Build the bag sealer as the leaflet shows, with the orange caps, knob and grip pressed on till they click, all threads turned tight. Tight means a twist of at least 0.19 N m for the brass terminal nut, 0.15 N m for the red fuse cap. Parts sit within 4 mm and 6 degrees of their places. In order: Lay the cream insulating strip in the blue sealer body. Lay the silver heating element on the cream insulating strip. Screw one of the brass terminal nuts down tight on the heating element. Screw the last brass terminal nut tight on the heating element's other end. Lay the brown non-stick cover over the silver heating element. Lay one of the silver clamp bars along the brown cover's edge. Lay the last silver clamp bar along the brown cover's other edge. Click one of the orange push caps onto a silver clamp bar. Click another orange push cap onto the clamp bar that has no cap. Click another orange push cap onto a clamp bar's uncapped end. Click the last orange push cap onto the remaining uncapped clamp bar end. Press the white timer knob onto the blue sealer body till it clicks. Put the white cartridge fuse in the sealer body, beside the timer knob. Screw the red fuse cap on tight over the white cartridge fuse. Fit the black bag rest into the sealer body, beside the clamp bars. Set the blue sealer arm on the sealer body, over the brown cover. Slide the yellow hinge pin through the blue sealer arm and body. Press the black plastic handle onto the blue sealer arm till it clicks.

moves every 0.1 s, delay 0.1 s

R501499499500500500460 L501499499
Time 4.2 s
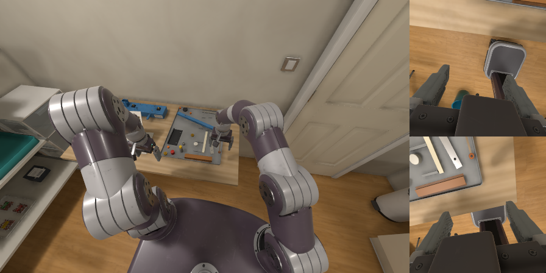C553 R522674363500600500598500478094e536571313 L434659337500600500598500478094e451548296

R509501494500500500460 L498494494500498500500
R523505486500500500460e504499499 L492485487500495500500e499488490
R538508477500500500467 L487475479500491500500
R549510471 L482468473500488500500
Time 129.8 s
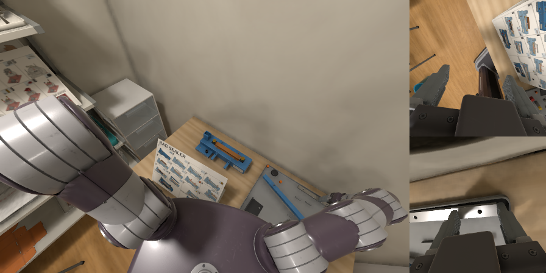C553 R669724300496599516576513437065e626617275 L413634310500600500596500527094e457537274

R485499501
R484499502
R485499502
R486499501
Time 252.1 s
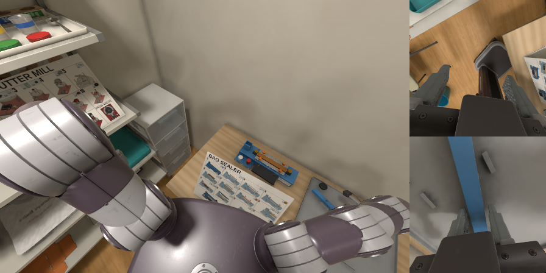C553 R679720283500600500414500449037e628618269 L413633310500600500596500527094e457537273

hold
hold
R499498500
R499491500500497499500
R497482502500493499500
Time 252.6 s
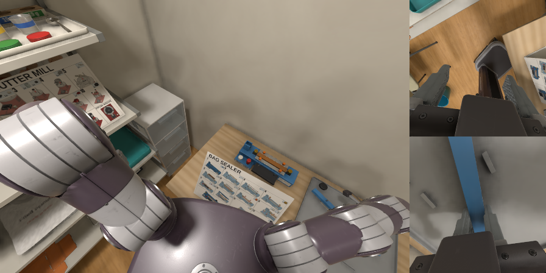C553 R679720283500600500414500448024e628617269 L413633310500600500596500527094e457537273

R489473507500487500500
R480468512500480501500
R471471518500474501500
R465477522500470501500
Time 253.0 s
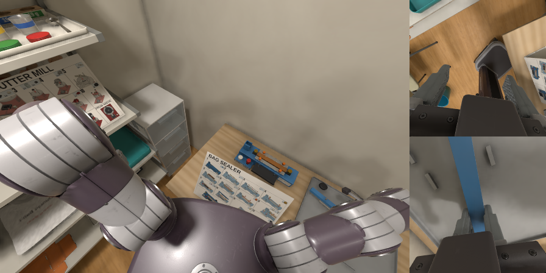C553 R673709287501600500430500429024e625601273 L413633310500600500596500527094e457537273

R464483524500468501500
R465487523500468501500
R469491521500469501500
R471493520500468501500
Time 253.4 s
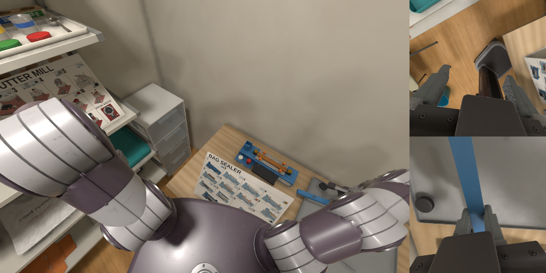C553 R659703296501600500471500404024e618591280 L413633310500600500596500527094e457537273

R472493520500467501500
R474493520500468500500
R476494519500468500500
R478494518501468500500
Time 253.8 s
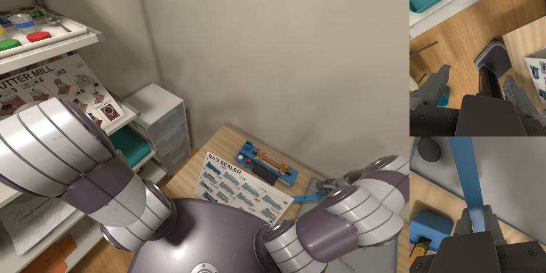C553 R647701305501600500520499402024e613586286 L413633310500600500596500527094e457537273

R478494517500469501500
R479494518500469501500
R480494519500468500500
R479494519500469500500
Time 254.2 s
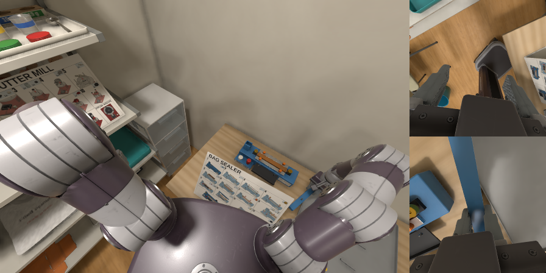C553 R638699313500600500564500423024e607584291 L413633310500600500596500527094e457537273

R479495519500469500500
R480494520501468500500
R481494520500469501500
R480494521500469501500
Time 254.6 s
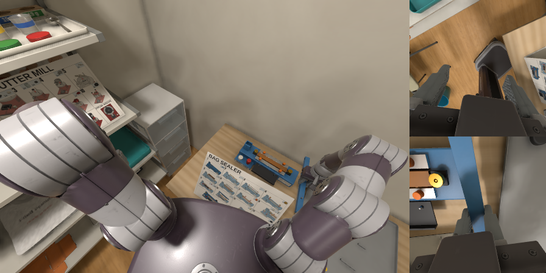C553 R630698322501600500593499462024e602582297 L413633310500600500596500527094e457537273

R480494523501468500500
R480493524501469500500
R478493526500469500500
R477494528500469500500
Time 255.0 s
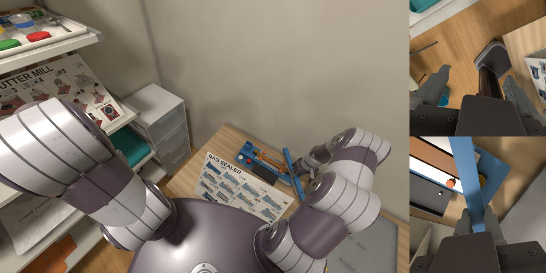C553 R621696333500600500600500510024e595581303 L413633310500600500596500527094e457537273

R476494532500468500500
R475493535501469500500
R473494539501469500500
R473496539501471500500
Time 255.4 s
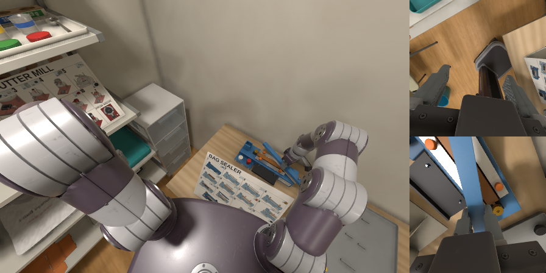C553 R611694347501600500583500556024e587584310 L413633310500600500596500527094e457537273

R479500531501478500500
R486504521501486501500
R493503510500493501500
hold
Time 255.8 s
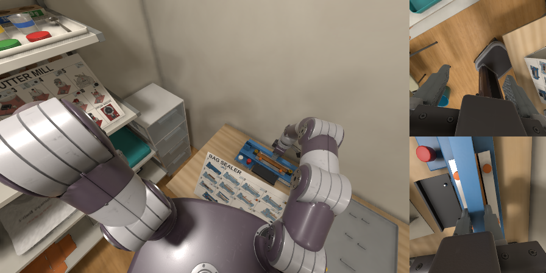C553 R602695359500600500563500578024e583588315 L413633310500600500596500527094e458537273

hold
hold
hold
hold
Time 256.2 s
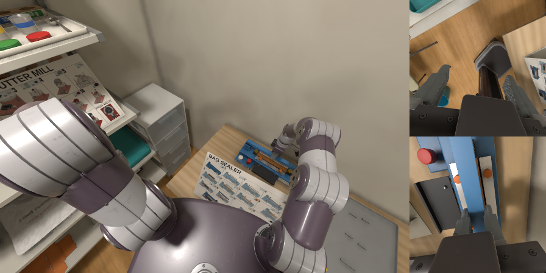C553 R602695360500600500563500578024e583588315 L413633310500600500596500527094e458537273

hold
R500498498
hold
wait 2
R501501500
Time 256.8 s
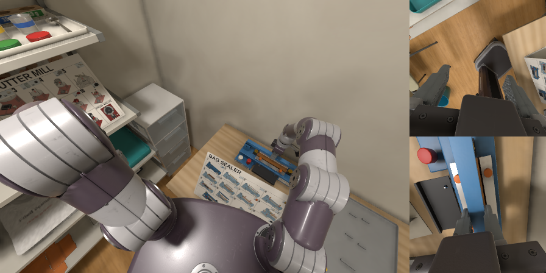C553 R602695359500600500563500578024e583588315 L413633310500600500596500527094e458537273

R502503500501499500500
R501504500
R500504498
R499502497
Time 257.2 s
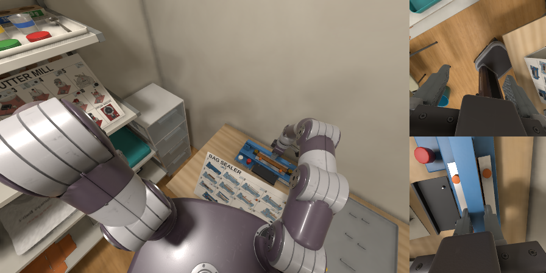C553 R603697360500600501562500578024e583590315 L413633310500600500596500527094e458537273

R498500497
R498500498
R499503498
R500506499
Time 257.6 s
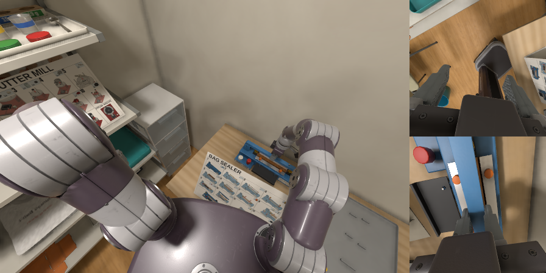C553 R603698359500600501562499578024e583591316 L413633310500600500596500527094e458537273

R500508500
R500508500
R499507500
hold
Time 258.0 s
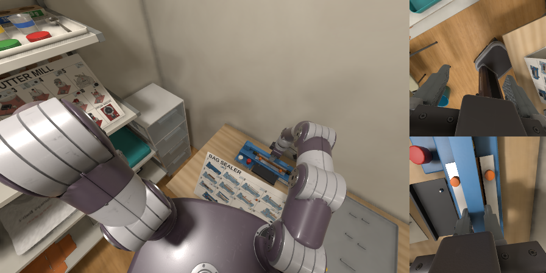C553 R603702359500600500562500578024e584594317 L413633310500600500596500527094e458537273

hold
hold
R499500499500500500510
R500500499500500500507
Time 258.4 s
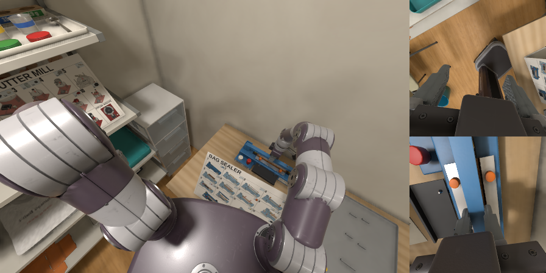C553 R602703360500600501562499578025e583594317 L413633310500600500596500527094e458537273

hold
hold
R499497499
R499484499
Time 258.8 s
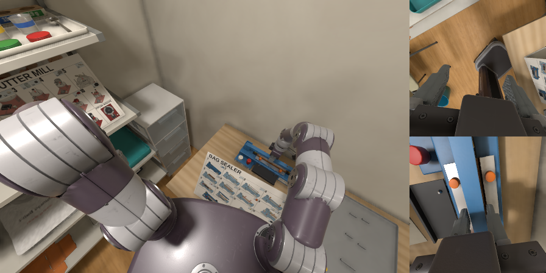C553 R602703360500600500562500578031e583594317 L413633310500600500596500527094e458537273

R502471496501502500500
R513471481503510499503
R525480463505519497500
R532490453507524496500
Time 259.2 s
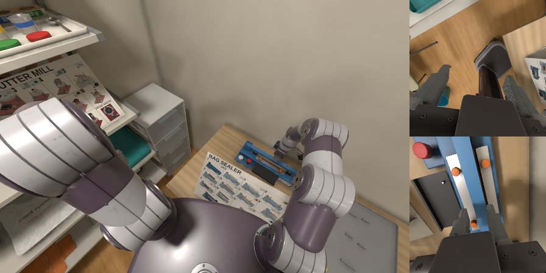C553 R608692352503600505573494568034e586582310 L413633310500600500596500527094e458537273

R534498449509527496500
R533502448510528496500
R532504450510527495500
R531504449510524493500e520493474 Le501500500
